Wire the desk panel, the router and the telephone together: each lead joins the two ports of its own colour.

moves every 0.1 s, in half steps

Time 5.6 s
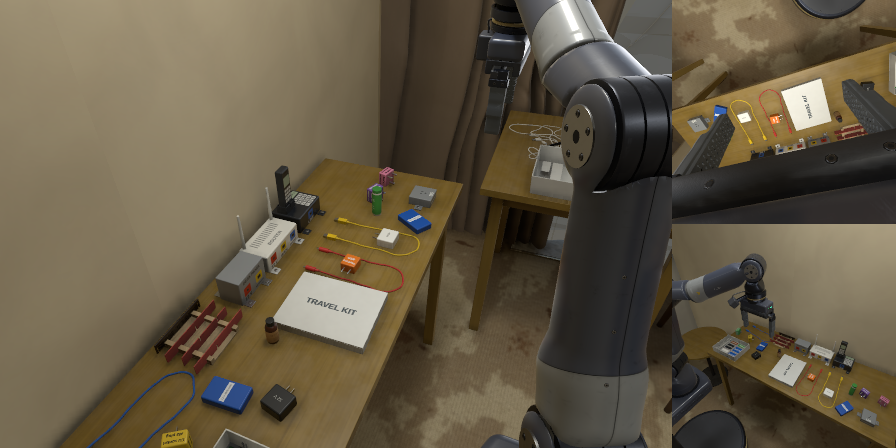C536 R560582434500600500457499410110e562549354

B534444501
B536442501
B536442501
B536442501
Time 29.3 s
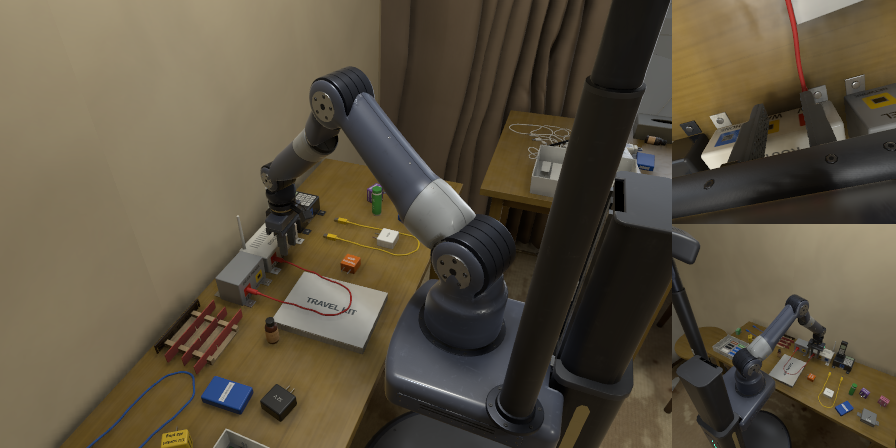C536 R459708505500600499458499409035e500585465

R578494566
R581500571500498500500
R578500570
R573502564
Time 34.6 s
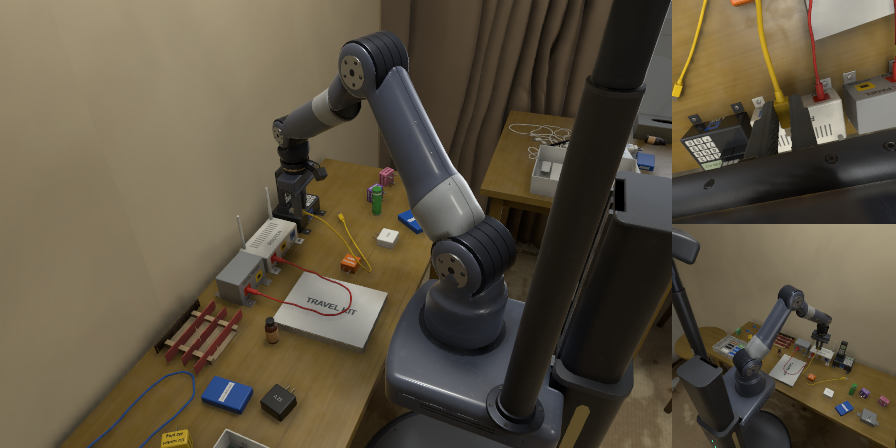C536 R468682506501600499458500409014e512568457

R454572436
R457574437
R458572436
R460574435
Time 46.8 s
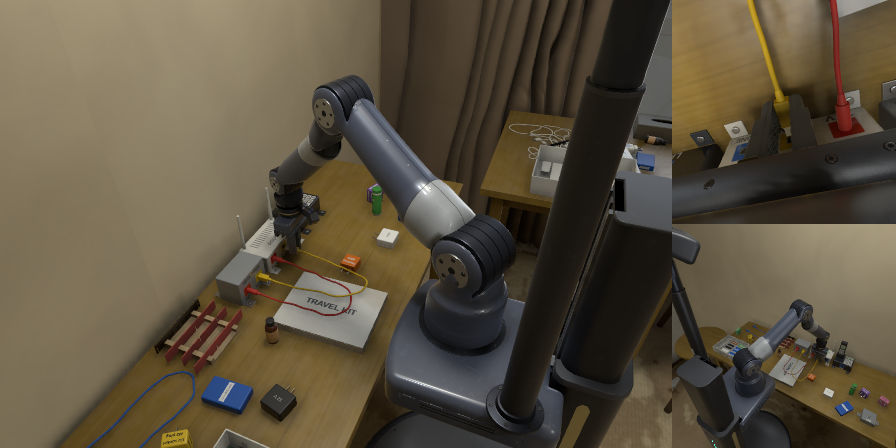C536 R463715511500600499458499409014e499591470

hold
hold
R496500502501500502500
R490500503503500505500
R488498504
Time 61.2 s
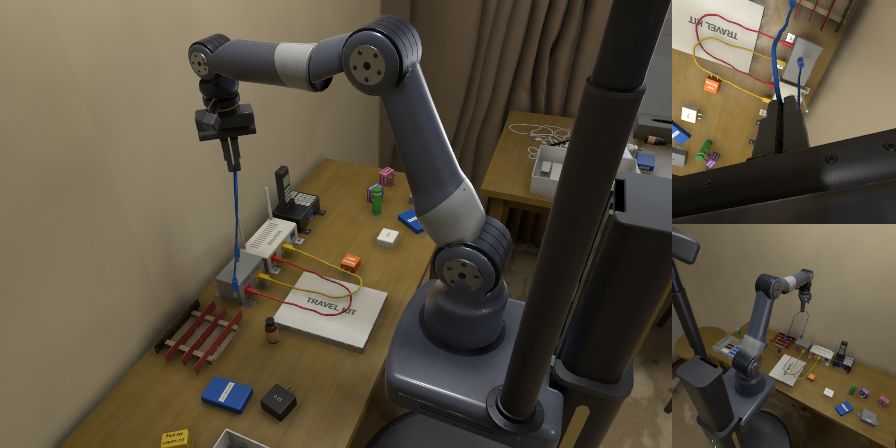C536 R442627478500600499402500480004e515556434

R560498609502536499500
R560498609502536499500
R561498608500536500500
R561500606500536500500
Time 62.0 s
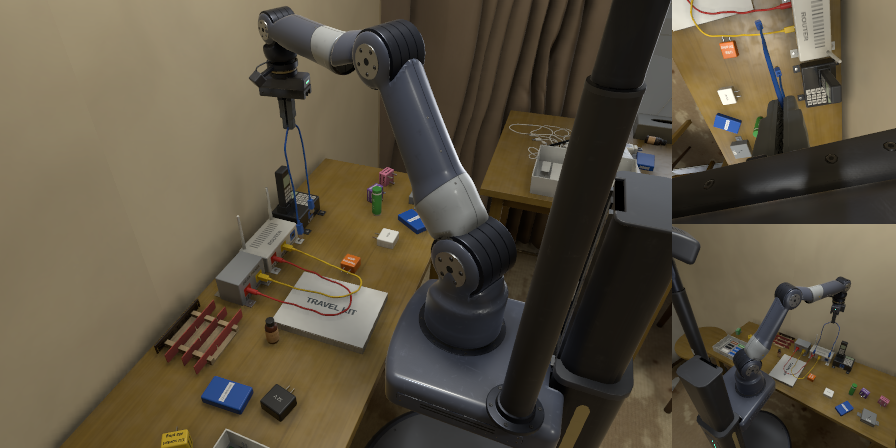C536 R466627521500600499405500532004e519564456

R539498568500524500500
R532498558502522499500
R525498545502518499500
R522498534500514500500
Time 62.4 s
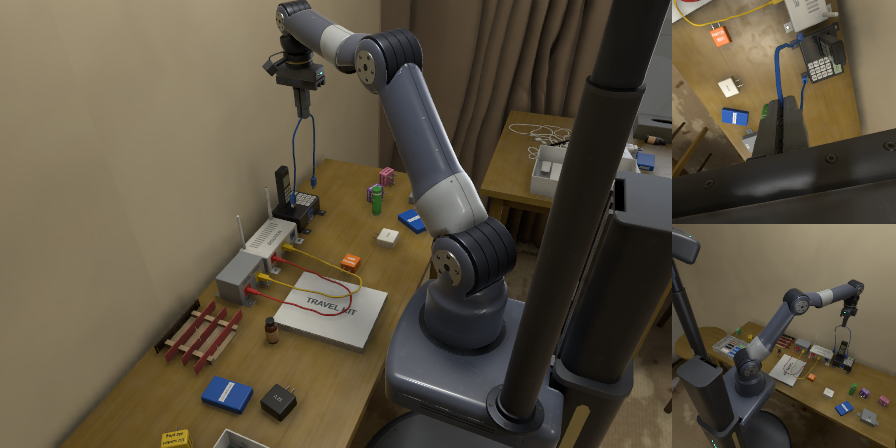C536 R475627537500600500413500550004e519570464

R514498520500508500500
R508498512500506500500
hold
hold
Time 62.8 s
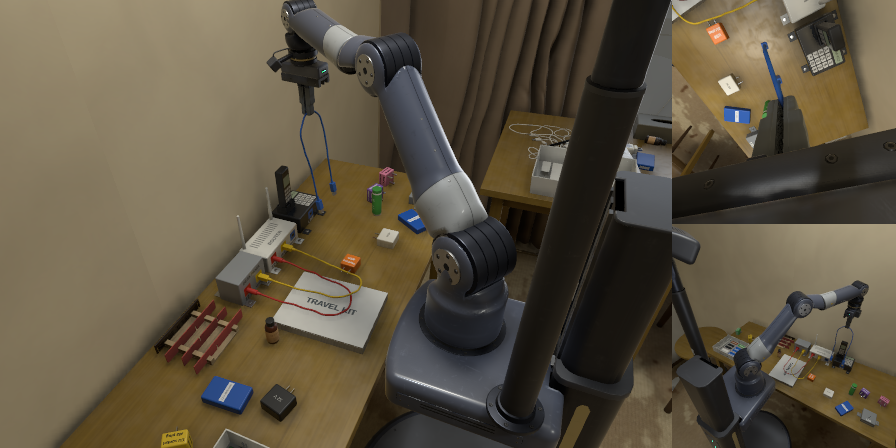C536 R477627541500600500416500554004e519572467

hold
hold
hold
R500498496
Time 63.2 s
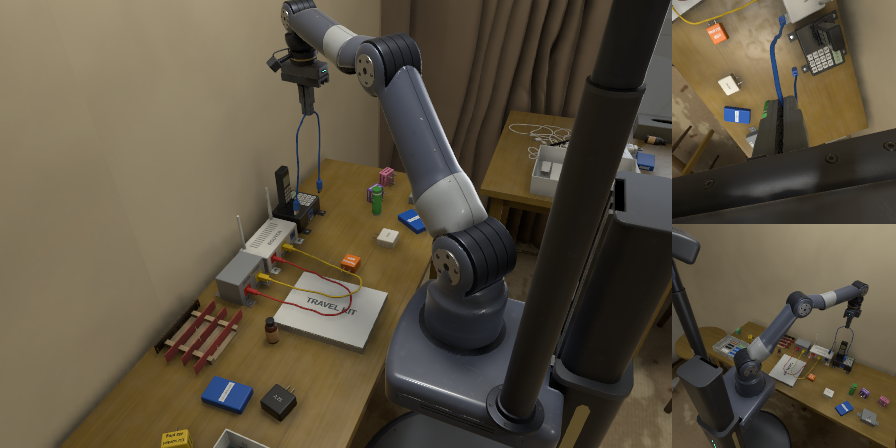C536 R477627540500600500416500554004e519572467

hold
hold
hold
R501516497
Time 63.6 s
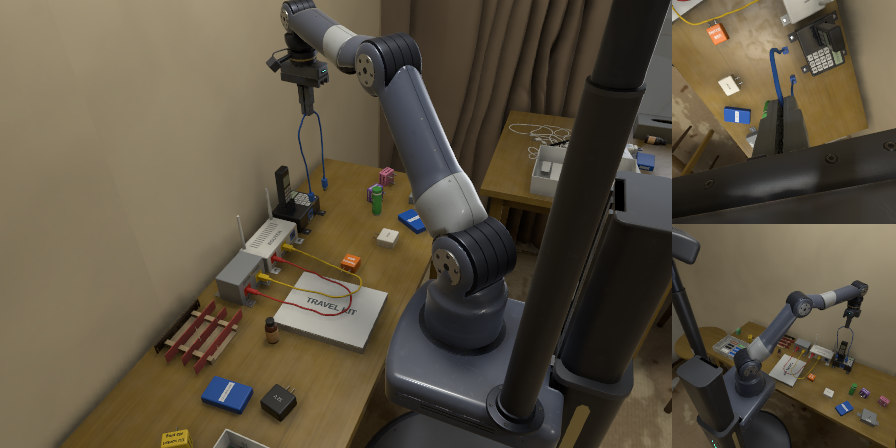C536 R477627540500600500416500554004e519571467

R501536497
R502562499
R504582498
R509594495
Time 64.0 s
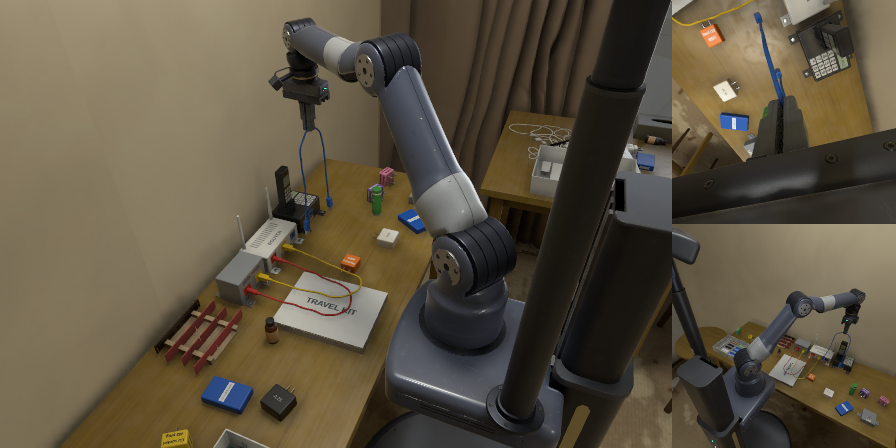C536 R477640540500600499416500554004e519572467

R519594488
R537580477
R556562465
R573542454
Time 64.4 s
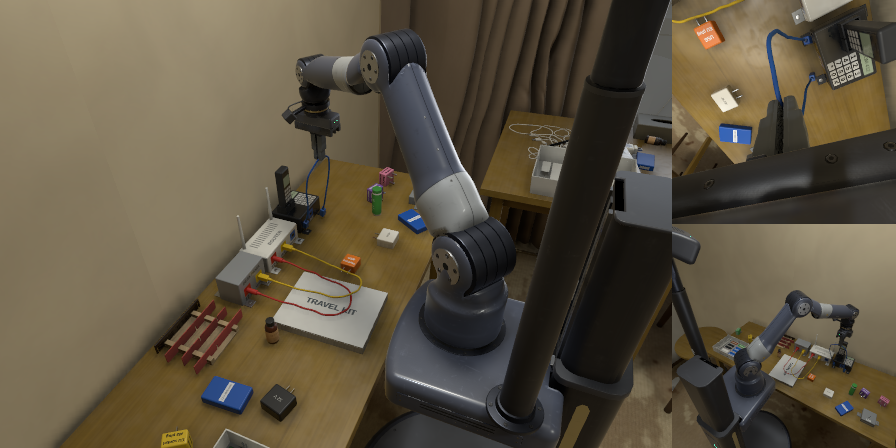C536 R484658535500600500416500554004e522569465

R582528449
R587520447
R587518447
R587520447
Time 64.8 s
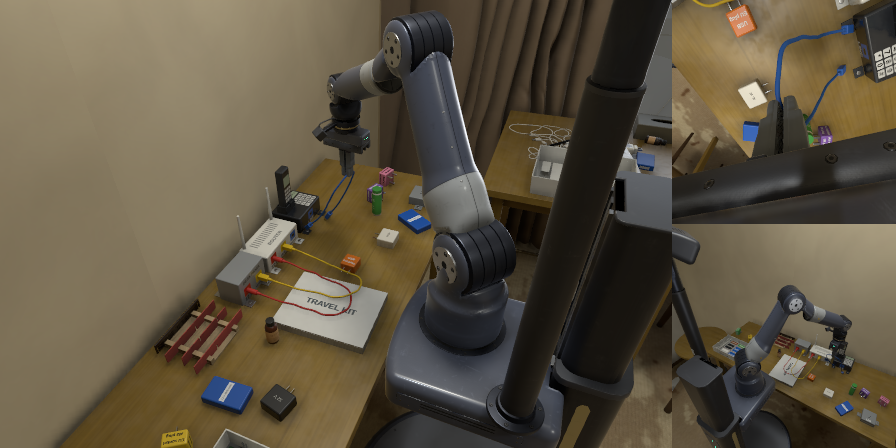C536 R503664524500600500416500554004e532560458

R584526449
R580536450
R577548452
R569560458
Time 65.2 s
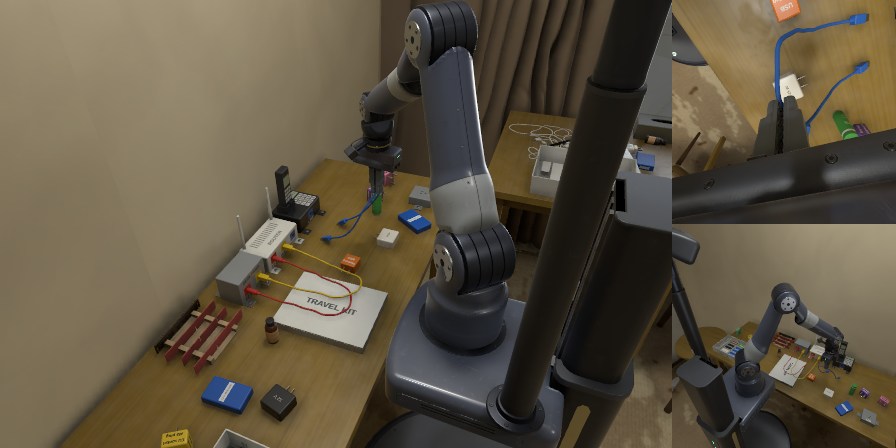C536 R519671514499600500416500554004e539556453

R561570462
R556576465
R551580468
R543586474
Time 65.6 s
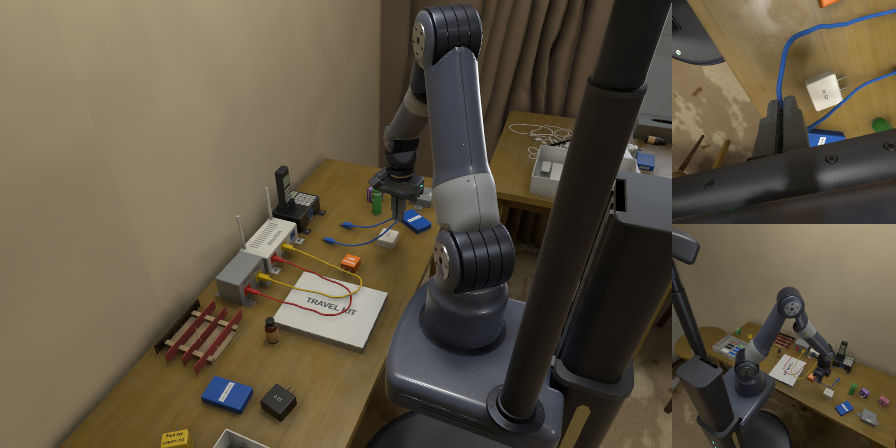C536 R533689505500600500416500555004e542559459

R535592480
R524594486502498499500
R515592490
R509578495
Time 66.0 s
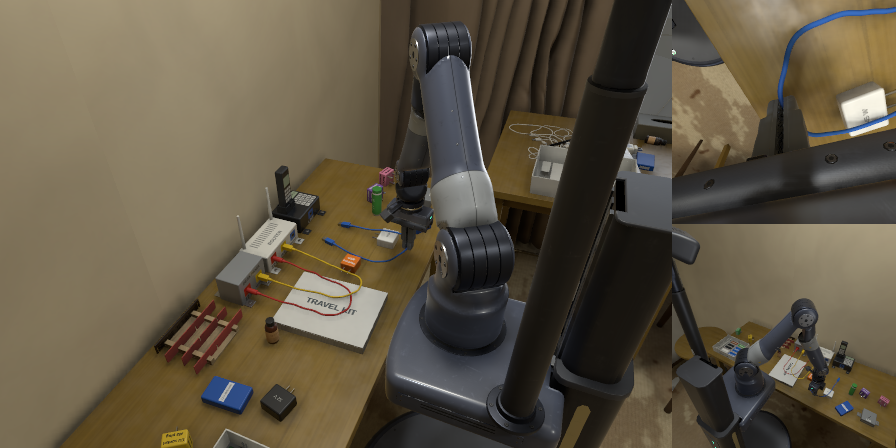C536 R539707502500600500416500554004e543571474

R505560497500500500500
R503544496
R503528496
R502512499
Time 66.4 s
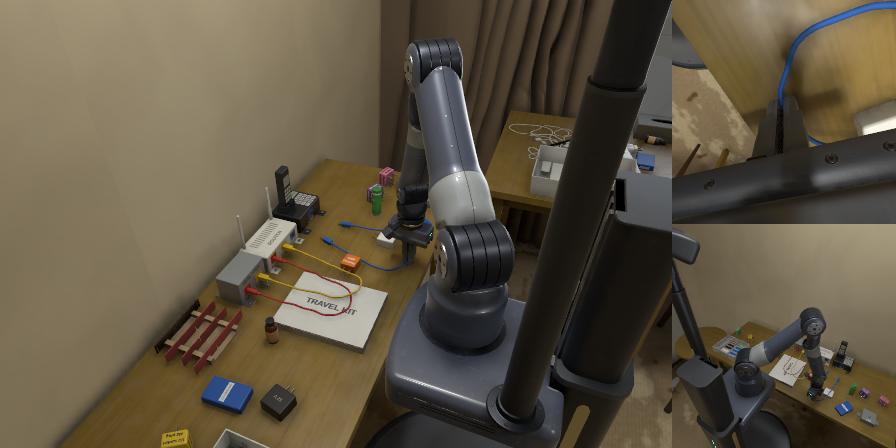C536 R540720501500600500416500554004e542579482

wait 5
R500500500
hold
hold
hold
R500500500500500500530
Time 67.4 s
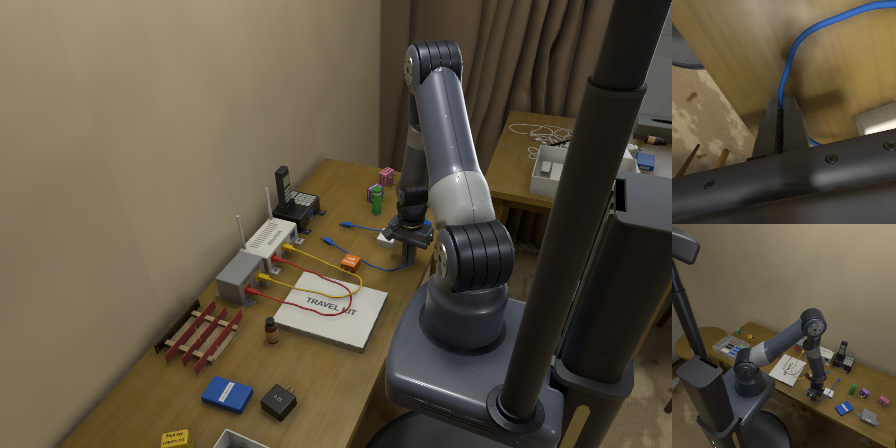C536 R540721501500600500416500554004e542579482

hold
hold
hold
hold
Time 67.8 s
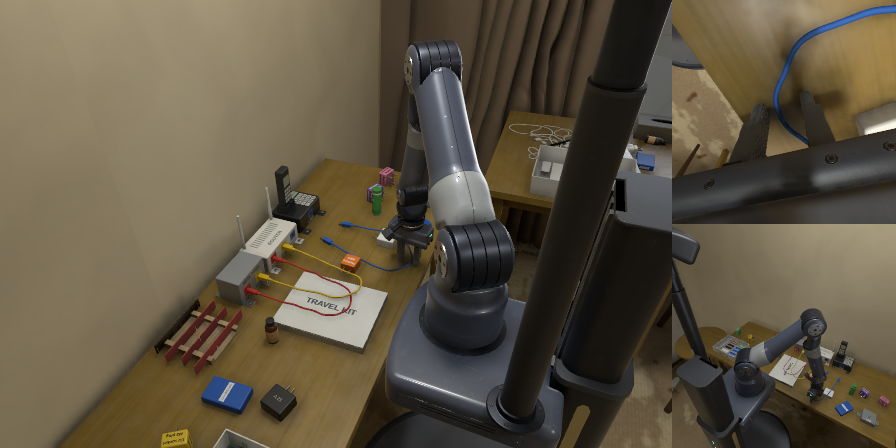C536 R540721501500600500416500554034e542579482

hold
R499490498
R499474498
R492454502500490500500
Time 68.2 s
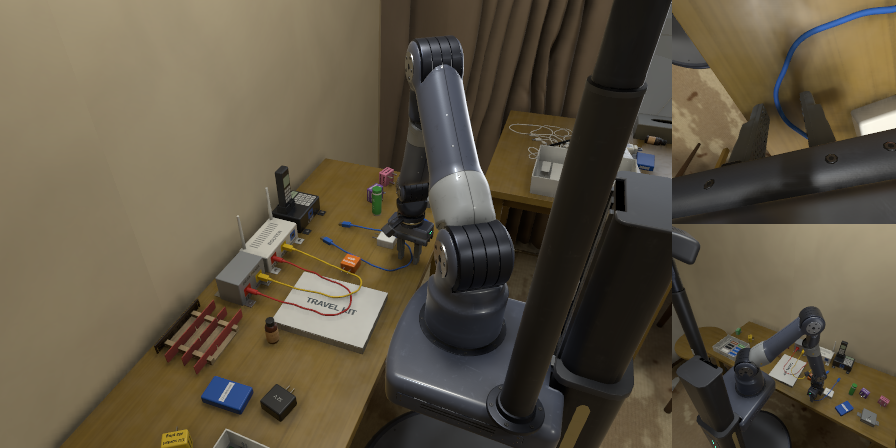C536 R540717501500600500415500553034e542577480

R481436507500470500500
R459440516500454500500
R436460528500444500500
R418480537500440500500
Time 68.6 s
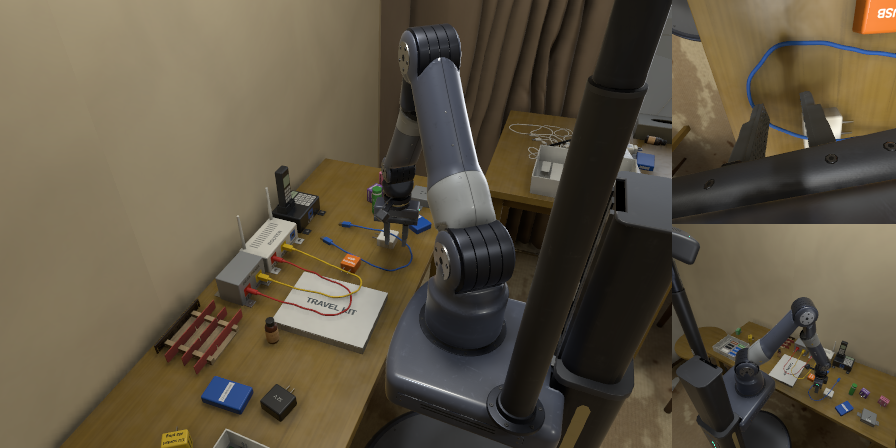C536 R529706506500600500402500519034e538570472

R411494541500440500500
R407500543498440501500
R407502543498440501500
R406502541500442500500
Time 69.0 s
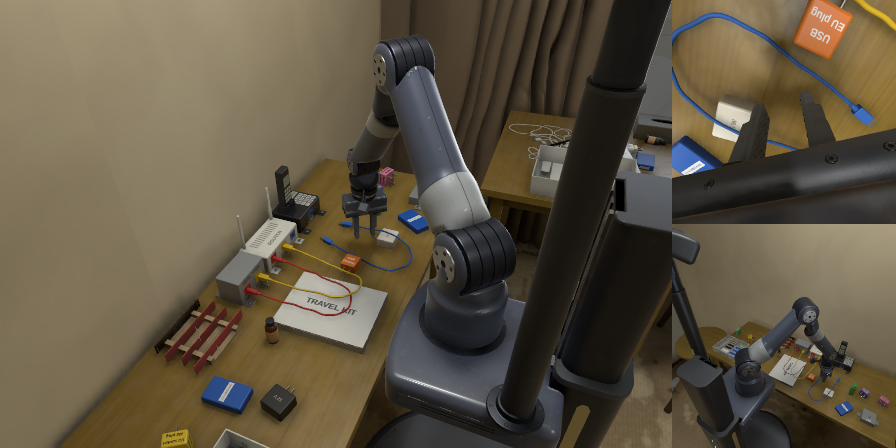C536 R508706516500600499404500473034e527575474

R406500541500442500500
R413500540501442502500
R421502535501440502500
R439500526500452500500
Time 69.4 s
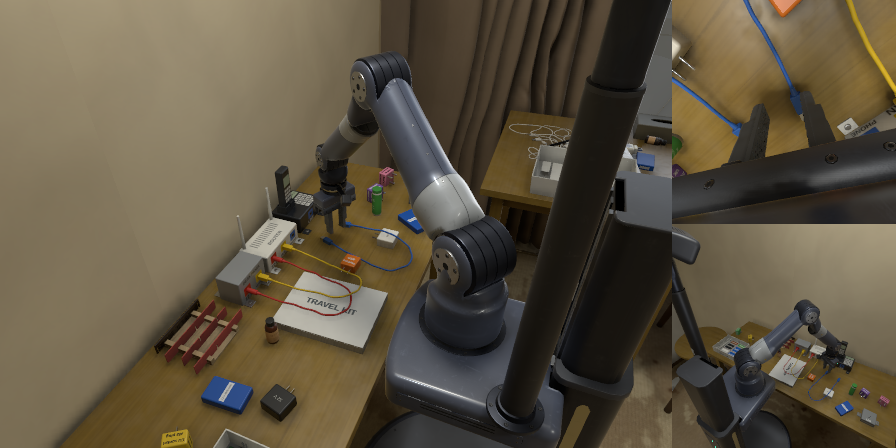C536 R491707524500600499422500438034e517582476

R458500519500472500500
R477500512501488502500
R493500504501496502500
hold
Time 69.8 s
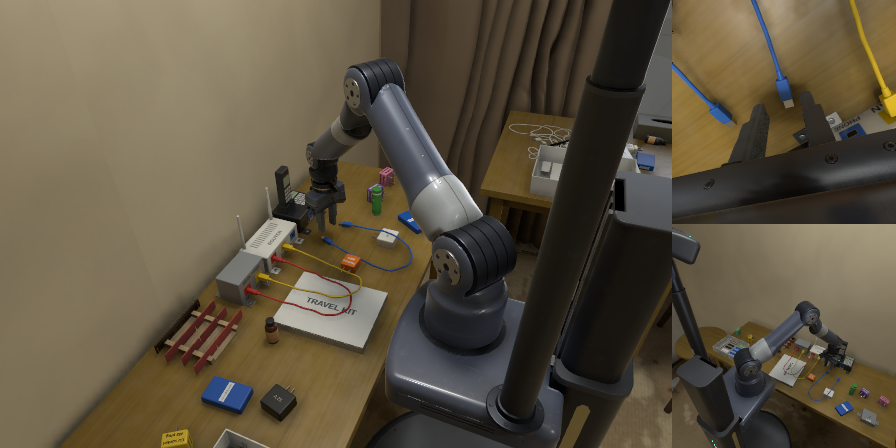C536 R485707527500600499431500427034e514586477

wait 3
R502498499
hold
hold
R502514499
R502532499
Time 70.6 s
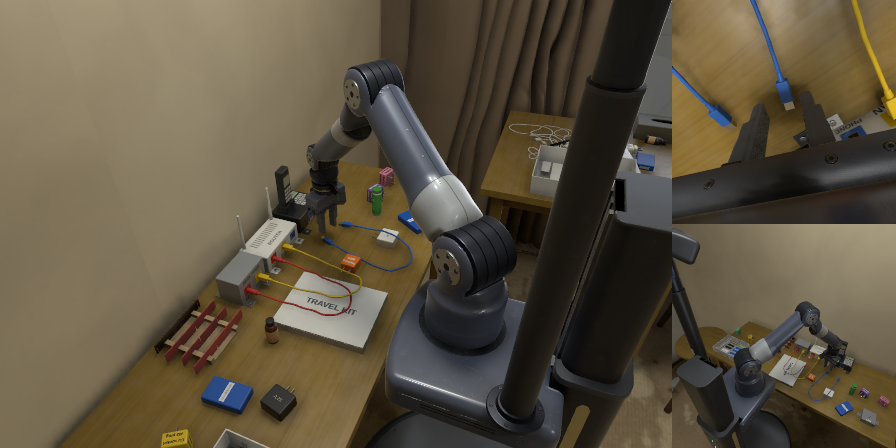C536 R485709527500600499431500428034e514586477

R502550499
R501558497
R502546499
R502530499
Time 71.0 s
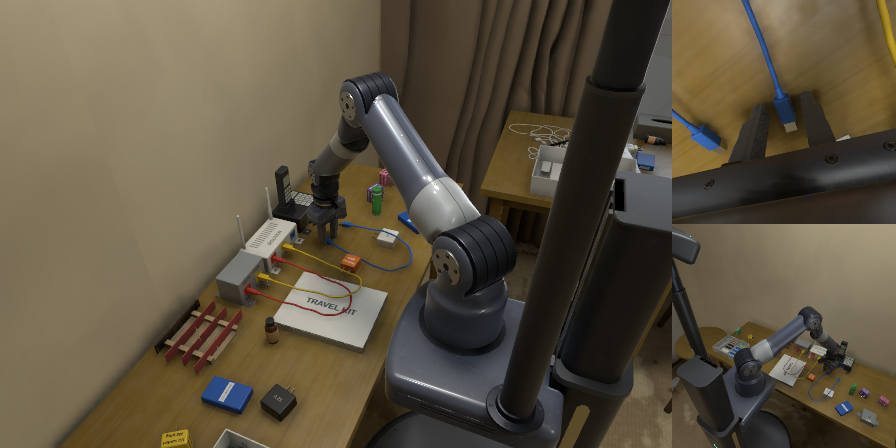C536 R486720527500600499431500428034e511594481

R502514499
hold
hold
R500498500500500500466
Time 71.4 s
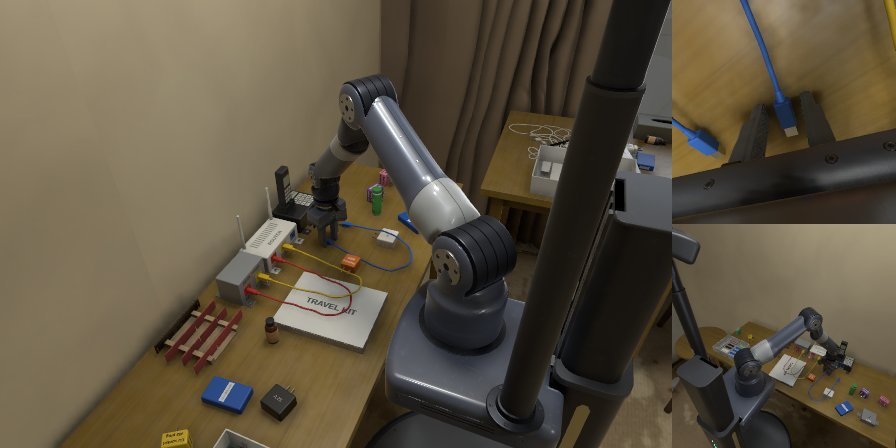C536 R486721527500600499431500428033e511595482

hold
R501498497
hold
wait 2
R502496499
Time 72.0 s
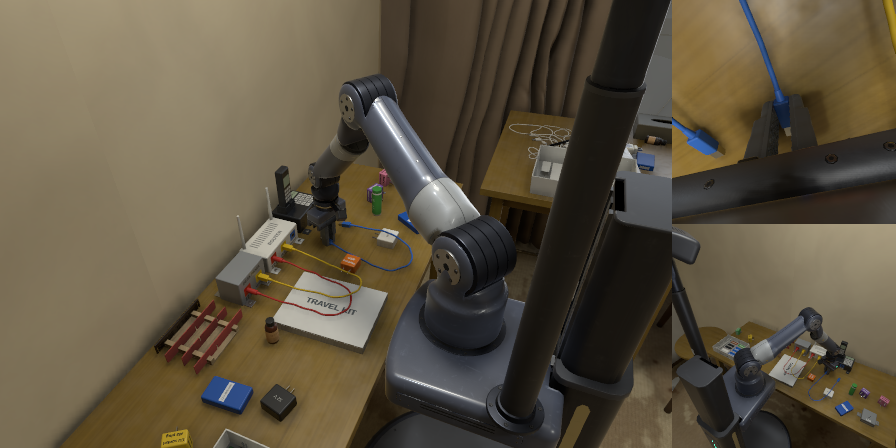C536 R485721526500600499431500428014e511595482

R500480500500498500500
R498458501500494500500
R494430501500490500500
R487408502500486500500
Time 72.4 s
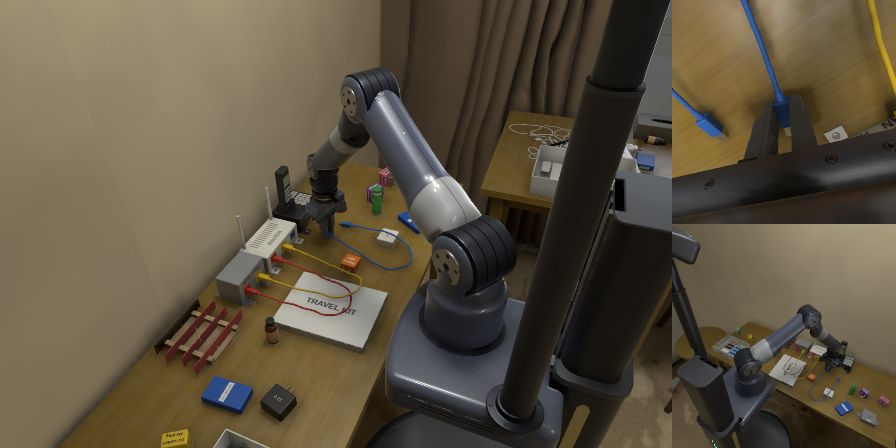C536 R485715527500600499433500425014e512589479

R480400501500484500500
R473406496500484500500
R463434485500484500500
R455474478500484500500
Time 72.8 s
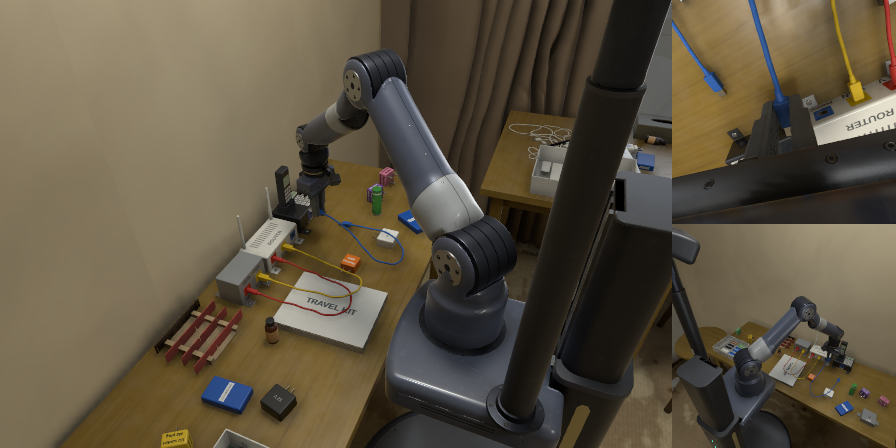C536 R478694526500600500444500417014e513580471

R458526479500484500500
R469566484498484501500
R480584492498484501500
R487582497500486500500
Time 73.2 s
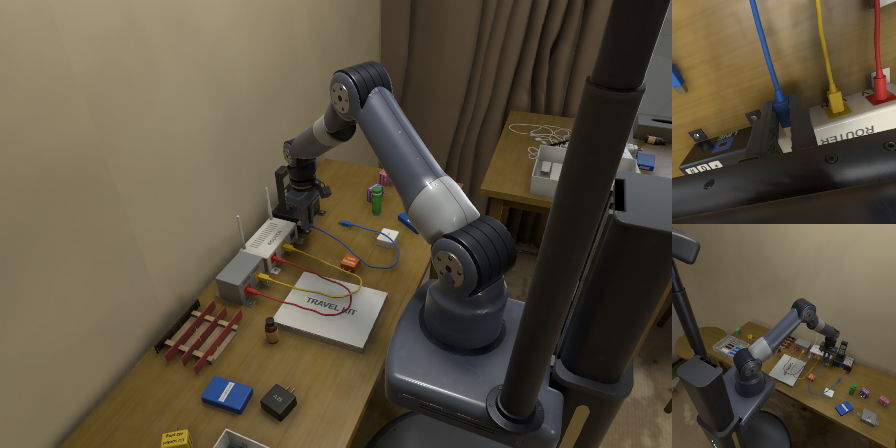C536 R471705523500600499455499411014e507587473

R489562501
R490538503501496502500
R495518503
hold
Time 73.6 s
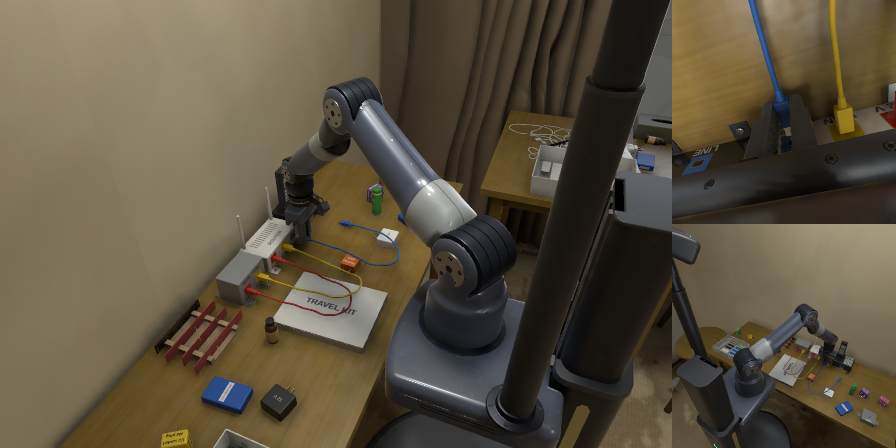C536 R469715523500600499459499409014e504595476

hold
hold
R495496503501502502500
R487496505502502504500
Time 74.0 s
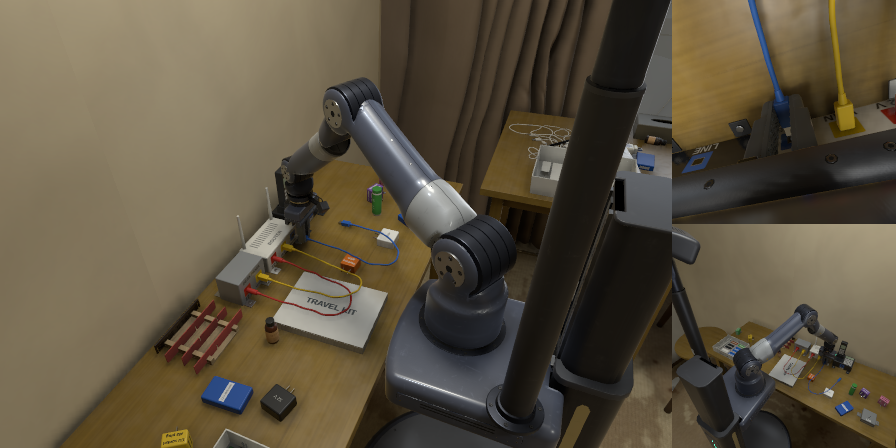C536 R468715524499600499458499409014e503595476

R485498505502500504500
R486498507
R484498508502500504500
R479498508
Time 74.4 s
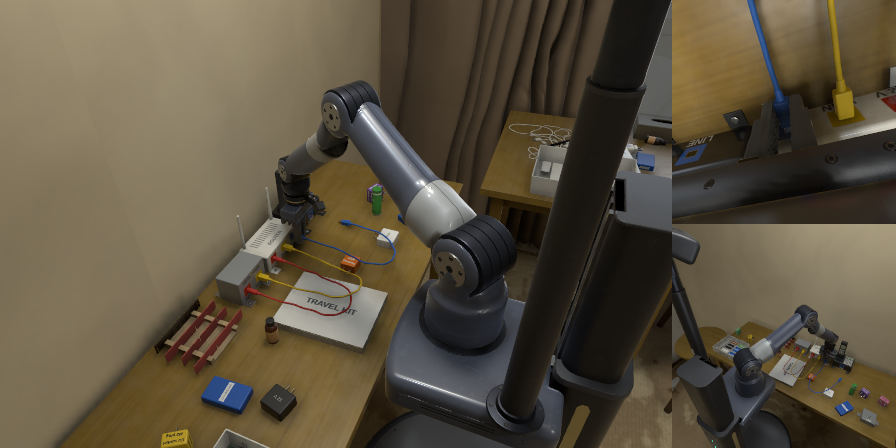C536 R465715525498600500458499409014e502596477

R478496509
R478496509
hold
hold
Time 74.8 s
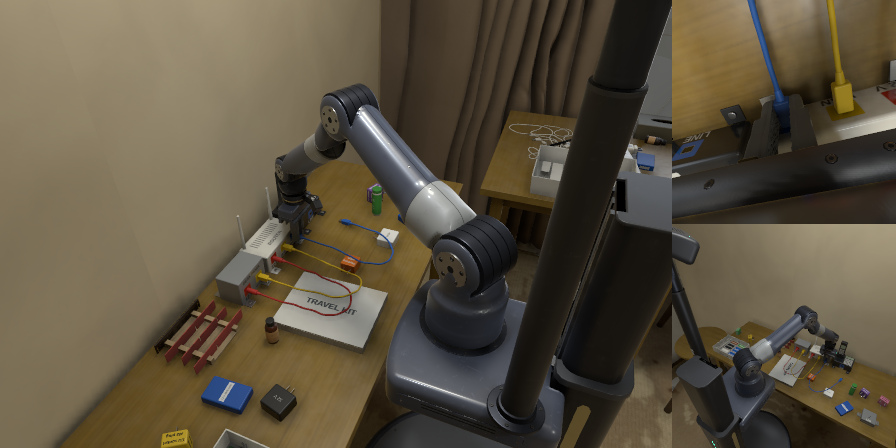C536 R464715526498600499458499409014e502598477

hold
R497498499
R507498496503500501500
hold
